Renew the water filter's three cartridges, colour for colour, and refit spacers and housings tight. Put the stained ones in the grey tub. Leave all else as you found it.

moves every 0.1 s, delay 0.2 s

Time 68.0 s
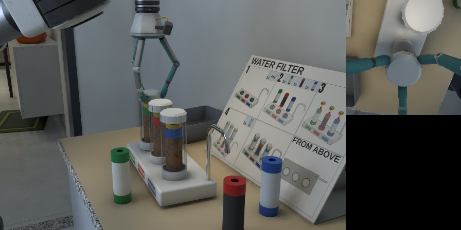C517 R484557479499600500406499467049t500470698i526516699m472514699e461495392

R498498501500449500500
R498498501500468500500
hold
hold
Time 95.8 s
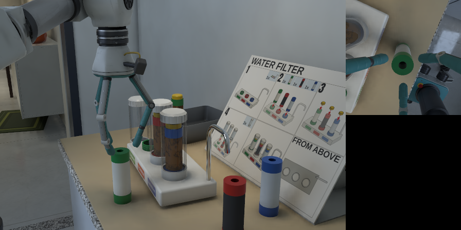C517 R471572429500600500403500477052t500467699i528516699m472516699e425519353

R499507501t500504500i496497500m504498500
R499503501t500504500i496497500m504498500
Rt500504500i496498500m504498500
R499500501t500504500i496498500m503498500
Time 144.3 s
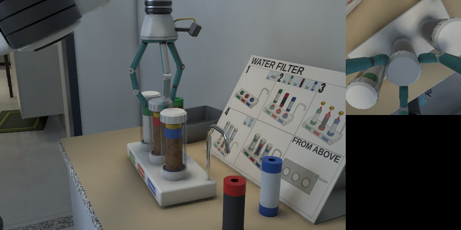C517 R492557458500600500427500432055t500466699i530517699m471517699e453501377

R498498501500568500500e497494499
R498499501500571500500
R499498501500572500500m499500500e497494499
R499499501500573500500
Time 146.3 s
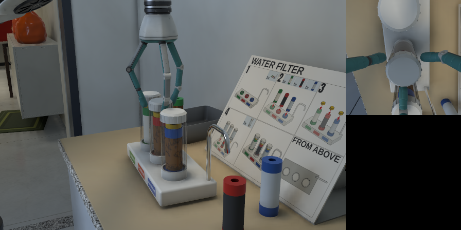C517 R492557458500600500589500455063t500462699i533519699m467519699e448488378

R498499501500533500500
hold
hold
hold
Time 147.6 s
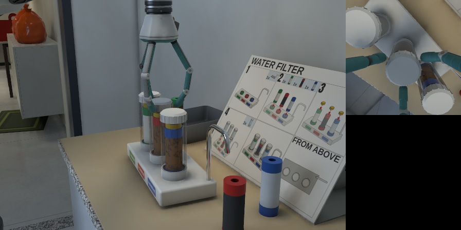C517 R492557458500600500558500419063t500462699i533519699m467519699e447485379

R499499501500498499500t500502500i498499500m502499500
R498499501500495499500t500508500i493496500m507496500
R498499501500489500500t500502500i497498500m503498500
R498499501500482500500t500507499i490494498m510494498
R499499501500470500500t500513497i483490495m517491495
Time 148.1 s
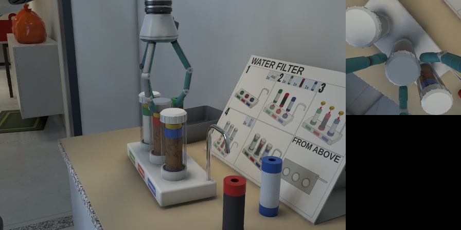C517 R492557458500600500561500421054t500467699i529517699m471517699e447486378

R499499501500458500500t500517496i479487494m522488494
R498498501500445500500m521489494e503509498
R499498500500437500500
R498498500500433500500e502508498
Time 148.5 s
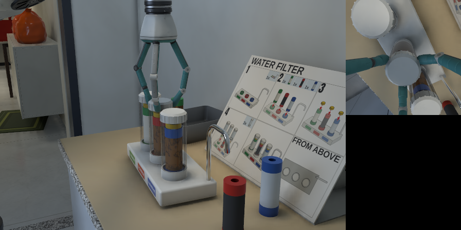C517 R492557458500600500582500443049t500469698i526516699m473515698e447488378

R498498500499431500500
R498498501499430500500m520490494
R499498501500430500500e503509498
R499498500500430500500
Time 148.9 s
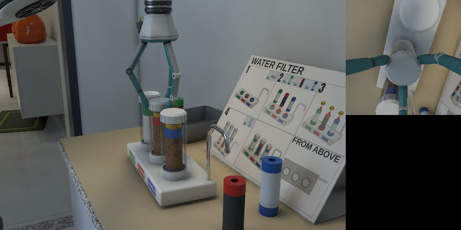C517 R492557458500600500596500529049t500469698i527516699m473515698e449491378

R499498500500431500500
R498498500500431500500e502509498
R499498501500430500500
R498498501499430500500e502505500
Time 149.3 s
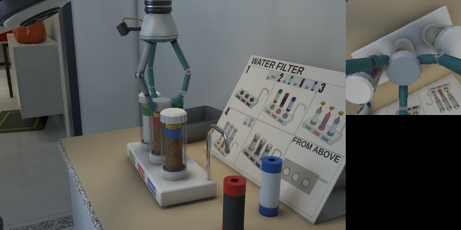C517 R492557458500600500541500591049t500469698i527516699m474515698e450494377

R498498500499430500500
R498498500500430500500
R499498500500430500500e501507498
R499498500500431500500
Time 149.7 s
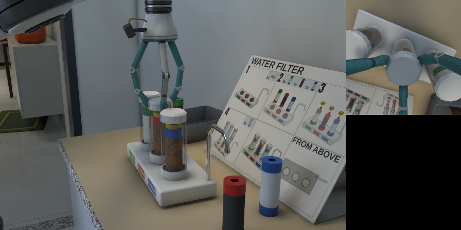C517 R492557458500600500459500591049t500469698i526516699m473515698e451496377

R498498501500431499500
R498498501500431499500e502508499
R498498500500430500500
R499498500500430500500e502506500
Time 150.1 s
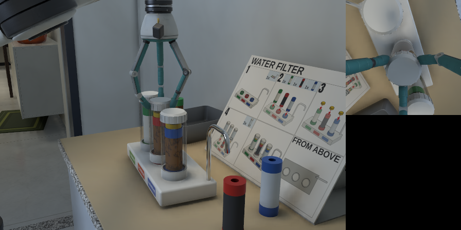C517 R492557458500600500405500530049t500469698i526516699m473515698e452498377

R499498500500431500500
R499498500500439499500
R498498500500450499500e500505498
R499498501500469500500i481486494m522490494
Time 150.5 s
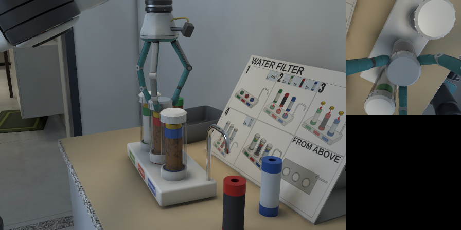C517 R492557458500600500414500448049t500469698i526516699m473515699e452500377

R499498501500485500500
hold
hold
hold
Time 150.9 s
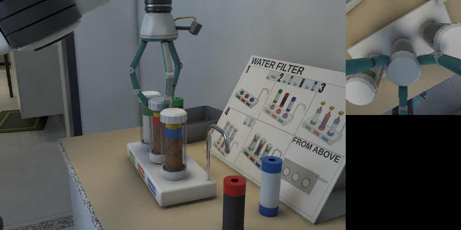C517 R492557458500600500438500422049t500469698i526516699m473515699e453501378

R499499500500501500500t500511498i486490496m516493496
R499499500500504500500t500504499i495497499m506497499
R499498500500512500500t500499500i501500500m499500500
R499499500500523500500t500499500i501501500m499500500
R499499500500539500500t500499500i501501500m499501500
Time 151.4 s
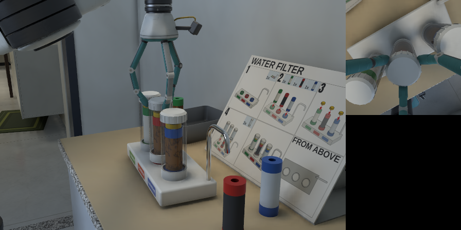C517 R492557458500600500436500423050t500468698i527516699m473516699e453501377

R498499501500554500500t500498500i502502500m499500500e496496497
R498498501500563499500t500497500i503502500m497501500
R498498501500566499500
R498498501500567500500i502501500m498501500e497495499
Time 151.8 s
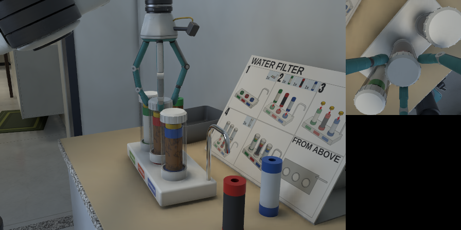C517 R492557458500600500407500463056t500466698i529517699m470517699e452499377

R499499501500568500500t500499500i502501500
R499499501500568500500t500498501
R499499501500568500500m499501501e498495500
R498499501500568500500i501500501
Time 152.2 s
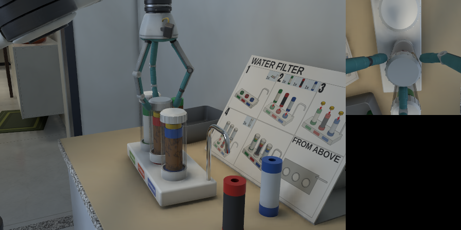C517 R492557458500600500410500543061t500464699i532519699m468518699e451497377

R498498501500568500500e496492499
R498499501500567500500
R499498500500567500500
R499498500500567500500e497496499
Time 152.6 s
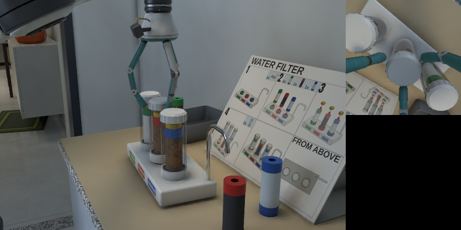C517 R492557458500600500471500596063t500462699i533519700m467519700e450495378

R499499500500568500500
R498499501500568500500e496493499
R498499501500568500500
R498498501500568499500
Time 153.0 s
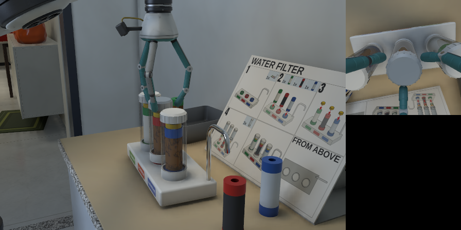C517 R492557458500600500550500586063t500462699i533519700m467519700e449493378

R499499501500568499500e496494499
R499498501500567499500
R499498501500567500500
R498498501500567500500e496494499
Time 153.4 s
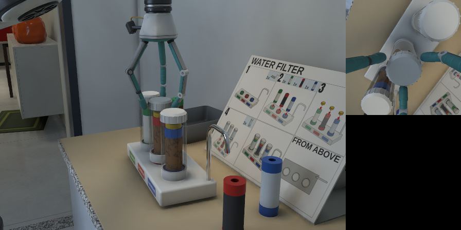C517 R492557458500600500598500521063t500462699i533519700m467519700e448489378

R499499500500566500500
R499499500500559500500e495493499
R498499501500549499500
R498499501500531499500
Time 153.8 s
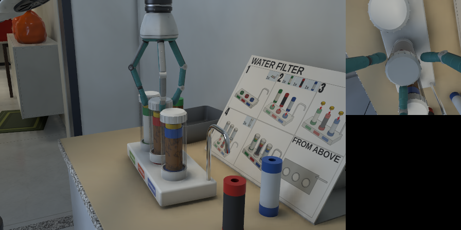C517 R492557458500600500583500444063t500462699i533519700m467519700e447487379

hold
hold
hold
R499498501500500500500
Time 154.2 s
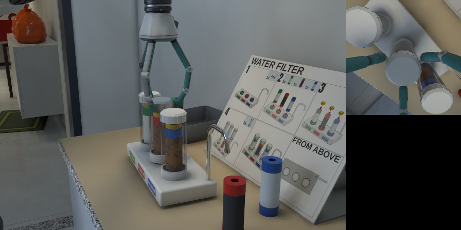C517 R492557458500600500558500419063t500462699i533519700m467519700e447486379

Rt500503500i497498500m503498500
R499498501500498500500t500505500i495497500m505497500
R499499501500495500500t500505500m505497500
R499499500500489500500t500505500i495497500m505497500
R499499500500481500500t500501500i499499500m501499500
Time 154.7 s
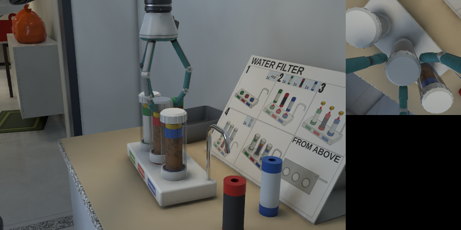C517 R492556458500600500559500419055t500466699i529517700m471517700e447486379

R498499500500469500500t500507498i491495497m510495497e501505498
R498499501500458500500t500514497i483489495m518491495
R498498501500446500500t500519495i478486493m523488493
R498498501500438500500e503510497
